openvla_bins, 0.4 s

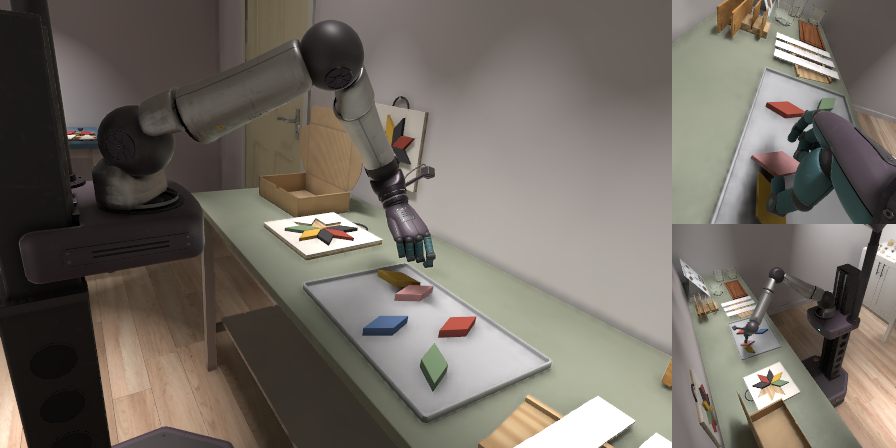R 187 85 913, 18 89 41, 29 35 -89, 32, tips 16 14 108, 16 79 109, 6 43 74, -10 41 66, -22 39 60. Base. Camera 465, 8 -93 -35

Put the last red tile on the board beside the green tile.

161 162 69 127 143 133 85 128 128 128 128 128 128 128 128 128 128 128 128 128 128 128 128 128 128
